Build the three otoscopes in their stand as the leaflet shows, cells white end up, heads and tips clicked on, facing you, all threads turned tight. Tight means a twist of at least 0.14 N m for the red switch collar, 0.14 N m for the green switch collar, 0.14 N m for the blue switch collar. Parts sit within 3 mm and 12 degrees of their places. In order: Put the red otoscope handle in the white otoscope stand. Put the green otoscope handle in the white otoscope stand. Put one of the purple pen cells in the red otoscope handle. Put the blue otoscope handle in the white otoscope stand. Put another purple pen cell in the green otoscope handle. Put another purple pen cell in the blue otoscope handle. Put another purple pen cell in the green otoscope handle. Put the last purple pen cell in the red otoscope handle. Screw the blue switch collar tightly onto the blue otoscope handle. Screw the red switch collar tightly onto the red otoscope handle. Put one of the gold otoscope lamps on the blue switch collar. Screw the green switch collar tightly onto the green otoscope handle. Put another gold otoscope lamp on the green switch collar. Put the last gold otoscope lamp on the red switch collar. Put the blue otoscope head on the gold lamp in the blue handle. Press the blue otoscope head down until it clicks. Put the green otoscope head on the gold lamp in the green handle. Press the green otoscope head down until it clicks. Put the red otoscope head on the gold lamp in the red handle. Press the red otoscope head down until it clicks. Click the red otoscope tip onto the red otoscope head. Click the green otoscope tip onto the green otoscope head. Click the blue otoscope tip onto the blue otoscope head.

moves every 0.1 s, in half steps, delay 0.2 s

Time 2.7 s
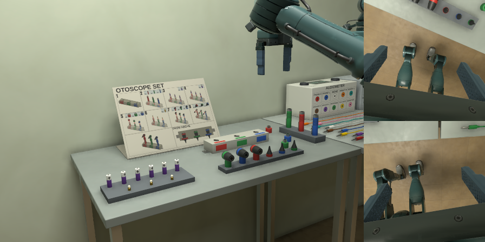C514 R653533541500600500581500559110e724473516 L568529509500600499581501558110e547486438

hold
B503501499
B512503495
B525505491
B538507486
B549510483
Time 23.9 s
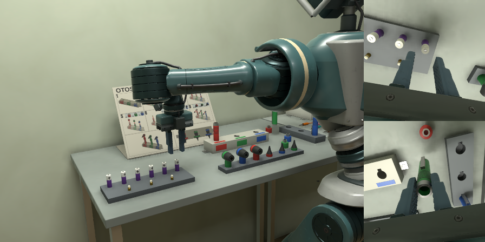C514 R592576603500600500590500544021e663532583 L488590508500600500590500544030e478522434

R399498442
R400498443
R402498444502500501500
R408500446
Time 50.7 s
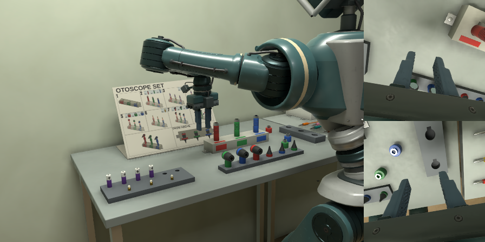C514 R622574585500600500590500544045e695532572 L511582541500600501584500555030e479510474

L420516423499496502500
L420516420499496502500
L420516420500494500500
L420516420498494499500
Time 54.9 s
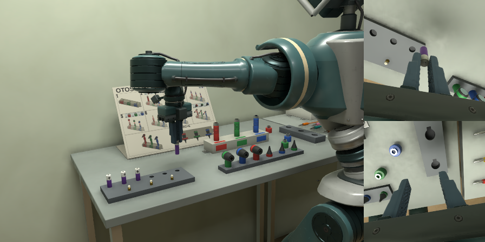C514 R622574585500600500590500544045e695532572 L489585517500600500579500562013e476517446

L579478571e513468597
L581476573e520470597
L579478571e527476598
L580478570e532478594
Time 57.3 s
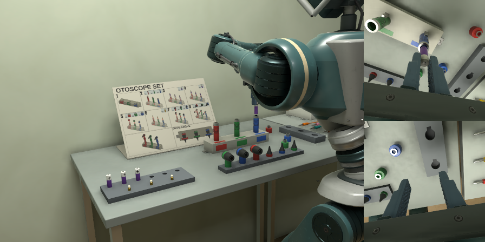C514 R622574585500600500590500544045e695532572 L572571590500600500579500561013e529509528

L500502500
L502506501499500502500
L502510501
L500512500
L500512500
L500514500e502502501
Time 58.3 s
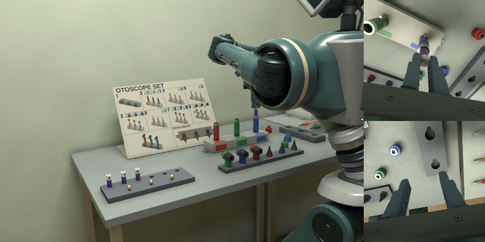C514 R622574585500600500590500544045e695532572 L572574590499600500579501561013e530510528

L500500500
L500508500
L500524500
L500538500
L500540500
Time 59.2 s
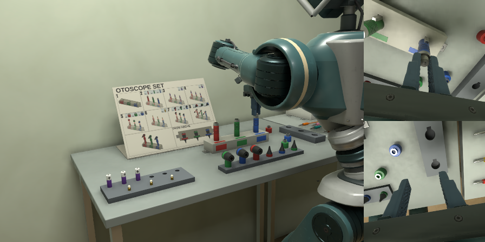C514 R622574585500600500590500544045e695532572 L572582590499600500579501561013e530513529

hold
hold
hold
hold
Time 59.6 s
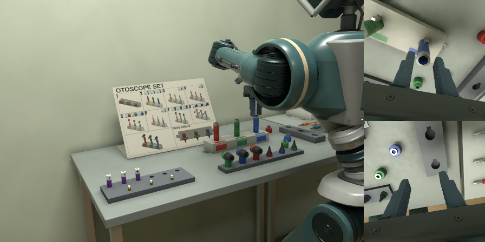C514 R622574585500600500590500544045e695532572 L572582590499600500579501561030e530514529

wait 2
L494476495
L482458484
L456464462500498500500
L430486440500496500500
L415500430
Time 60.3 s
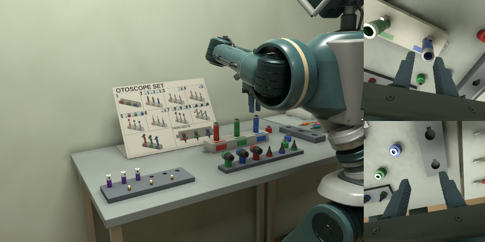C514 R623574585500600500590500544045e695532572 L570577587499600500579501561030e527511528

L413506426500496500500
L412510424e411486429
L413510426498496499500
L413512426
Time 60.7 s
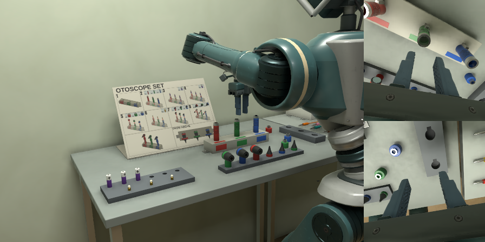C514 R622574585500600500590500544045e695532572 L554577575499600500577501563030e508507517

L414512428500496500500
L412512427
L413512426499498502500e444504408
L413514426497496500500e452506407
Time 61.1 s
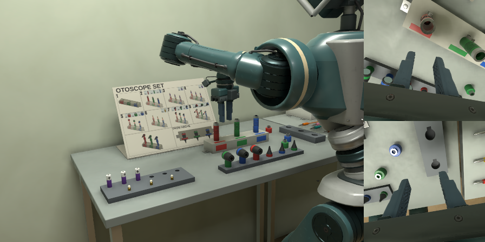C514 R622574585500600500590500544045e695532572 L534579558500600501575500566030e492506500

L415512427e457512403
L413512425500496500500e464514398
L413512426500496500500
L415514427
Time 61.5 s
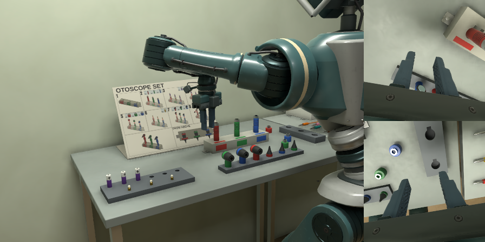C514 R622574585500600500590500544045e695532572 L517581544500600500574500567030e481508480

L414514428499498502500
L413514426499496502500
L413512426
L413512426500496500500
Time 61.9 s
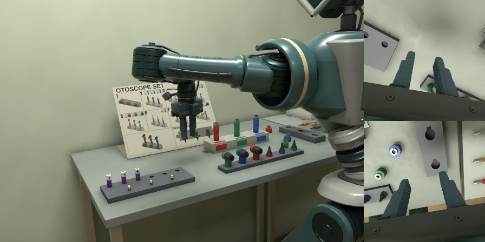C514 R622574585500600500590500544045e695532572 L497584527500600500573500569030e476513458

L414512428
L414512428500496500500
L413512426
L415514427497496500500
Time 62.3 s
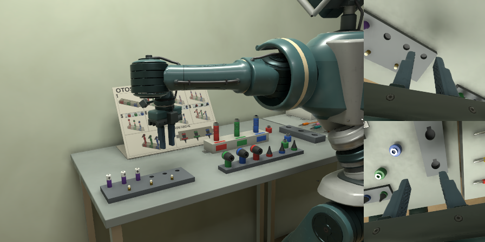C514 R622574585500600500590500544045e695532572 L478587512500600501571499570030e477520438

L421516431
L439518447499498502500
L457520463500498500500
L478514483
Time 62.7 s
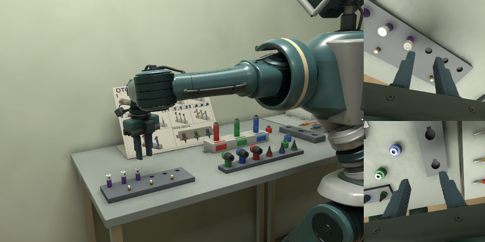C514 R622574585500600500590500544045e695532572 L463589498501600500569500572030e481525425

L492506494
hold
hold
hold
hold
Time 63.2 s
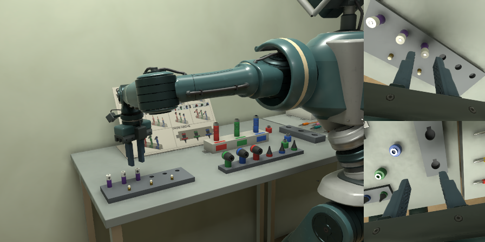C514 R622574585500600500590500544045e695532572 L457592493501600500569500573030e482526423

L500512503
L500526503
L502532501
L500526500
L500516500
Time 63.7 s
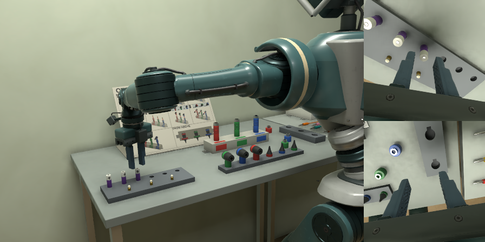C514 R622574585500600500590500544045e695532572 L457596494501600500569500572030e482525424

hold
hold
L500500500502500501480
hold
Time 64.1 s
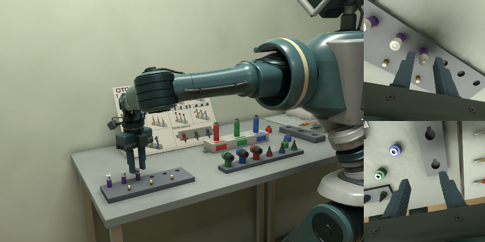C514 R622574585500600500590500544045e695532572 L457599494501600500569500573030e481525424

hold
hold
L500500500498500499495
hold
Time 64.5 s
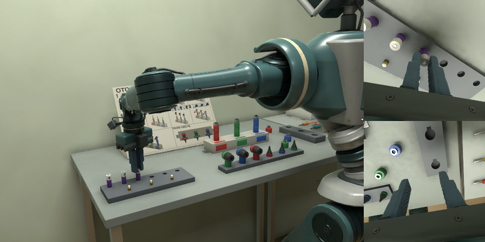C514 R622574585500600500590500544045e695532572 L457599494500600501569499573014e482526424

hold
hold
L502476501
L508452509
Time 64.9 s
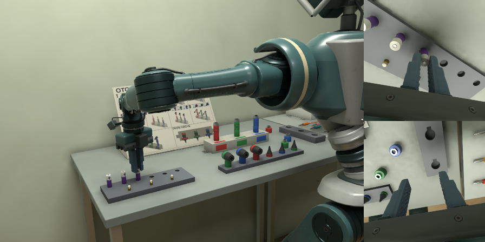C514 R622574585500600500590500544045e695532572 L457599494501600500569500573013e481525424

L535448531
L562458551500500500500
L577468565
L580474570e483478552
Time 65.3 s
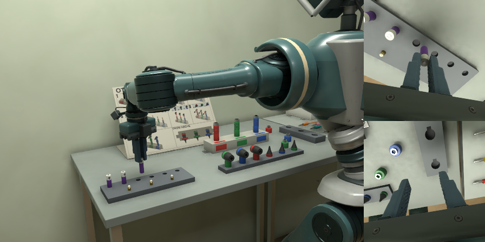C514 R622574585500600500590500544045e695532572 L462590498500600500569500573013e481525424

L582478571e483472562
L582480571e483468570
L581480568e487470575
L583480569e490468580
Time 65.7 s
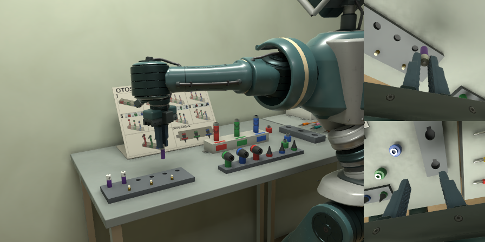C514 R622574585500600500590500544045e695532572 L479585512500600500569500573013e478521435

L582480571
L582478571
L582480571
L580480570
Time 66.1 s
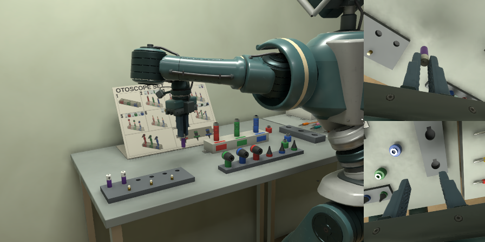C514 R622574585500600500590500544045e695532572 L496581527500600500569500573013e476514452

L581480568e521472593
L581478568e530470594
L582478571
L582480571
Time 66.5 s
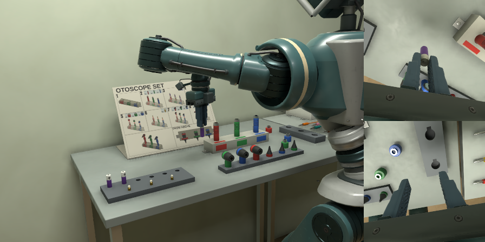C514 R622574585500600500590500544045e695532572 L514577541500600500569500573013e478509472

L581480568
L580478570
L580480570e559484581
L580482570
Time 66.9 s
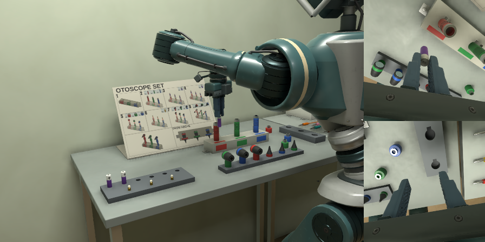C514 R622574585500600500590500544045e695532572 L529573554500600500569500573013e487504492

L583482569
L583484569
L582488571
L580492570
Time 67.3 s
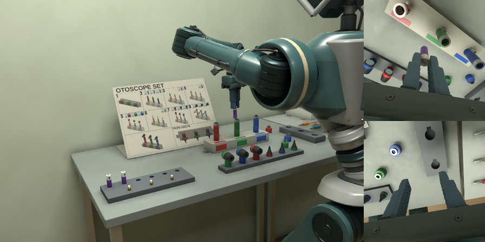C514 R622574585500600500590500544045e695532572 L547569568500600499569500573013e501502509

L581498568
L575502563
L554514548
L531524528
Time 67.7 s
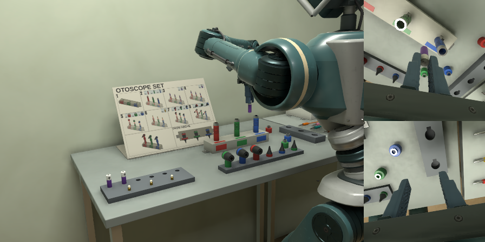C514 R622574585500600500590500544045e695532572 L564567583500600499569500573013e519504522

L510520513
hold
hold
hold
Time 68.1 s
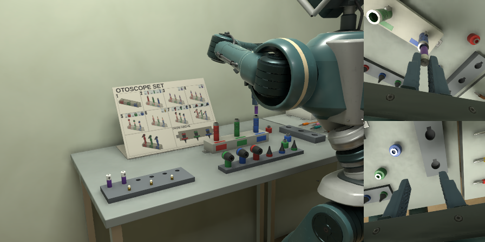C514 R622574585500600500590500544045e695532572 L573571590500600500569500573013e529508528

hold
L498500499
L498504496501500498500
L497508498
L498512499
L500514500
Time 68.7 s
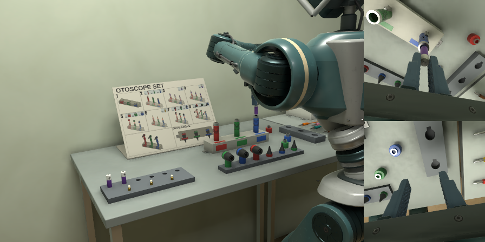C514 R622574585500600500590500544045e695532572 L572571589501600501569499573013e528508527

L500514500
L500510500
hold
hold
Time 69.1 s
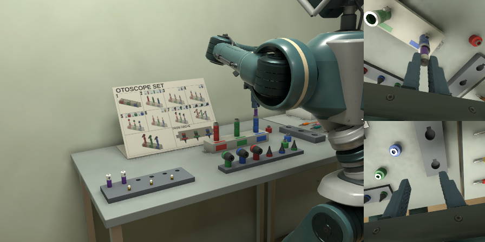C514 R622574585500600500590500544045e695532572 L572574589501600501569499573013e528510528

hold
L500516500
L500532500e504512505
L500540500e503510502
L500534500e502514504
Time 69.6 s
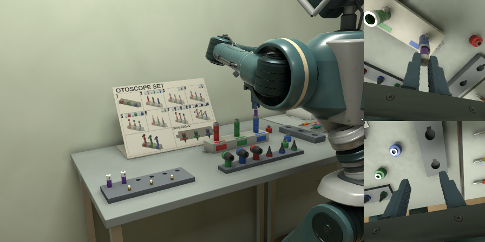C514 R622574585500600500590500544045e695532572 L572575589501600501569499573013e528511528

L500520500e502512504
L500508500500500500517
hold
hold
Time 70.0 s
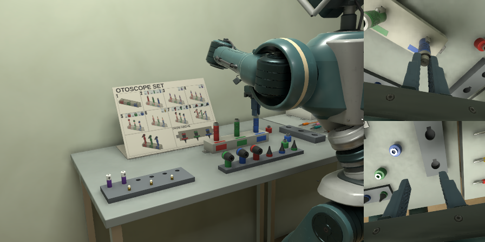C514 R622574585500600500590500544045e695532572 L572582589501600500569499573013e528513528

hold
hold
hold
R486516499 L494476495
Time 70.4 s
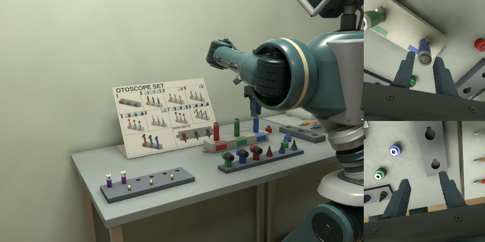C514 R622574585500600500590500544045e695532572 L572582589501600500569499573030e528513528

R468536499 L484458485
R451556499 L456464465500498500500
R441566499 L429486442500496500500
R437572501 L414502431
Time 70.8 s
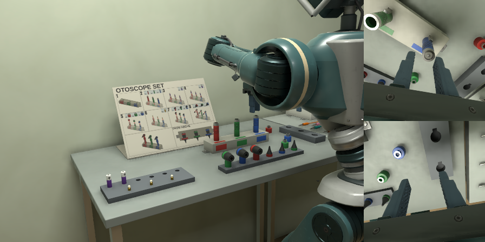C514 R619577585500600500590500544045e693533574 L571578588501600501569499573030e526511527

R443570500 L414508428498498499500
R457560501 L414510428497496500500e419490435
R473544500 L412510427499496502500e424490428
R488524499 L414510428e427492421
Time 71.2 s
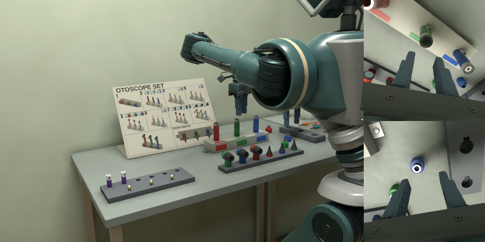C514 R607592585500600500590500544045e681541577 L554577575501600501567499574030e507507516

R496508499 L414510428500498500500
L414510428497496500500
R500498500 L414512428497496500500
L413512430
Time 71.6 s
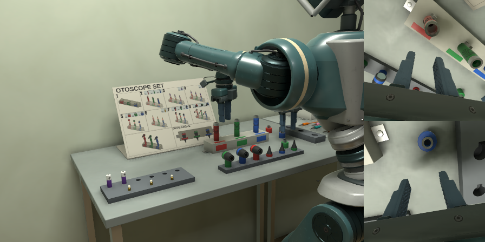C514 R603598585500600500590500544045e678544578 L535579560501600501566499575030e491506500

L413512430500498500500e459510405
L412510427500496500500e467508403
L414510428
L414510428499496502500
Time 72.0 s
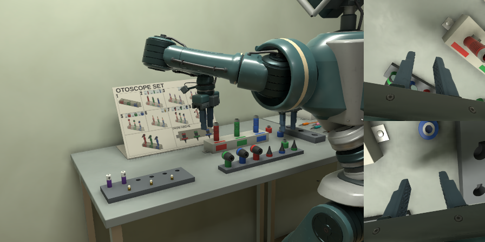C514 R603598585500600500590500544045e678544578 L517581545501600501564499577030e481508480

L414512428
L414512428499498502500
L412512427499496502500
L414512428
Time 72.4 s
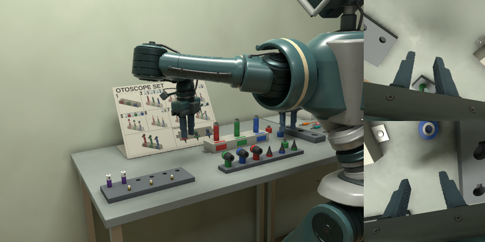C514 R603598585500600500590500544045e678544578 L496584528501600501562499579030e476512459

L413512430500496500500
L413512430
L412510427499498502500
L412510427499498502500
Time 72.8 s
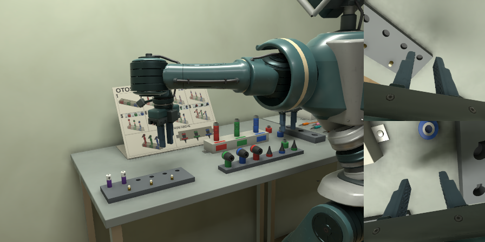C514 R603598585500600500590500544045e678544578 L480586515501600501560499580030e477519440

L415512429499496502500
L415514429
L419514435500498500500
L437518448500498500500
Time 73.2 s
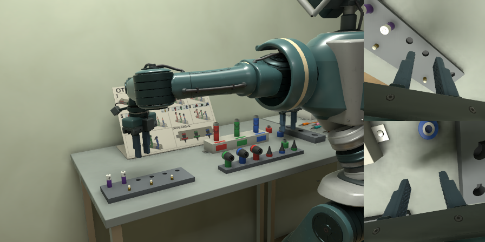C514 R603598585500600500590500544045e678544578 L459588498500600500558500581030e480524427

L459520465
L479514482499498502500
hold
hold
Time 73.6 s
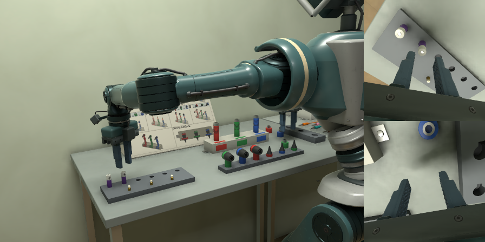C514 R603598585500600500590500544045e678544578 L448592489501600501558499582030e482526422

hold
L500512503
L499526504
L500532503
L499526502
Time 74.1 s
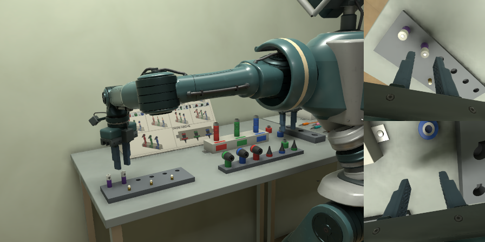C514 R603598585500600500590500544045e678544578 L447592488500600500557500582030e482526422

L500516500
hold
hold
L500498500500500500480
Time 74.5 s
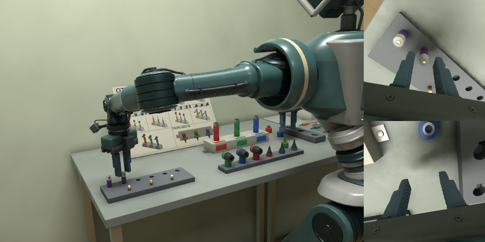C514 R603598585500600500590500544045e678544578 L447599489500600500557500582030e482526424

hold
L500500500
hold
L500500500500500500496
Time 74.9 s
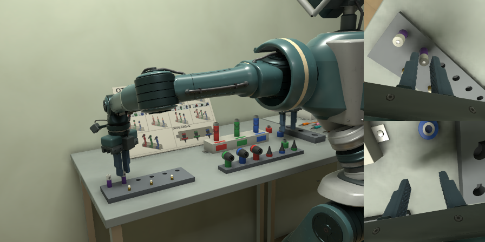C514 R603598585500600500590500544045e678544578 L447598489500600500557500582019e482526424

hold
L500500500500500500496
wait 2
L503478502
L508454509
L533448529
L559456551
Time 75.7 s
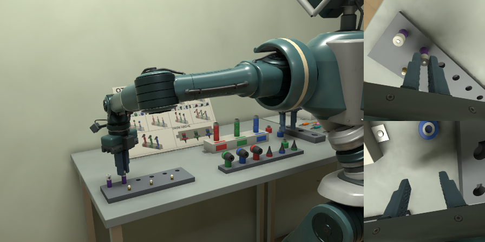C514 R603598585500600500590500544045e678544578 L447597489500600500557500582013e482526423

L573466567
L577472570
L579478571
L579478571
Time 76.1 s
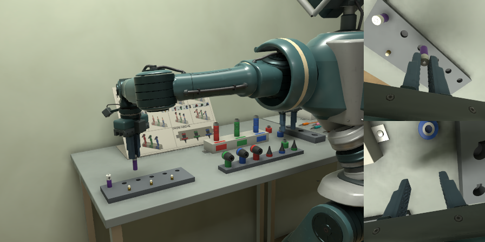C514 R603598585500600500590500544045e678544578 L457587498500600500557500582013e481524426

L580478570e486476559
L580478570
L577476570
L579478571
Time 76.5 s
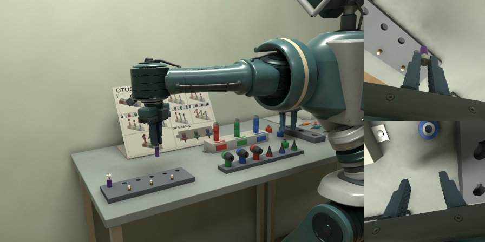C514 R603598585500600500590500544045e678544578 L472583511500600500557500582013e477521437

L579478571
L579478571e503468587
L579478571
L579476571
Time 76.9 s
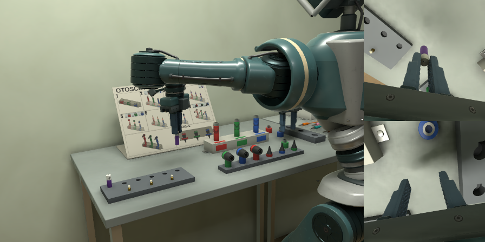C514 R603598585500600500590500544045e678544578 L489579526500600500557500582013e475516454

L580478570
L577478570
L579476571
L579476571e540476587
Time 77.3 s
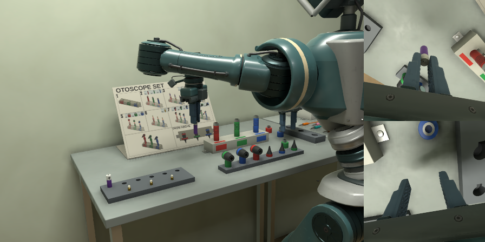C514 R603598585500600500590500544045e678544578 L508573542500600500557500582013e478510473

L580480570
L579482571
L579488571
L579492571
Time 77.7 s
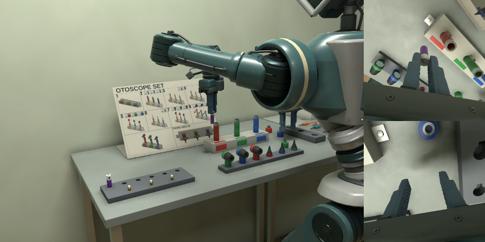C514 R603598585500600500590500544045e678544578 L523569555500600500557500582013e487506492

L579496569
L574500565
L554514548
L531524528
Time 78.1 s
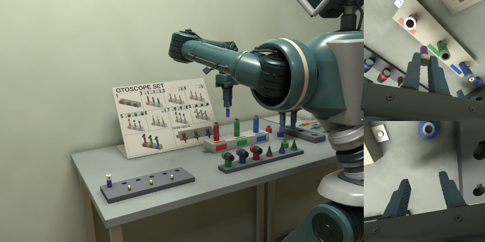C514 R603598585500600500590500544045e678544578 L542567571500600500557500582013e500505509

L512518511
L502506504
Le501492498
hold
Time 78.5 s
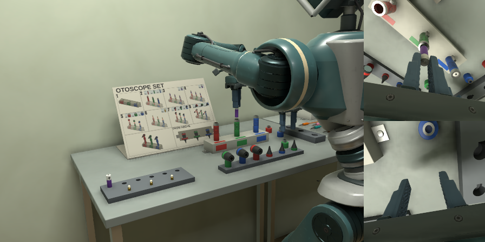C514 R603598585500600500590500544045e678544578 L550570578500600500557500582013e507508516

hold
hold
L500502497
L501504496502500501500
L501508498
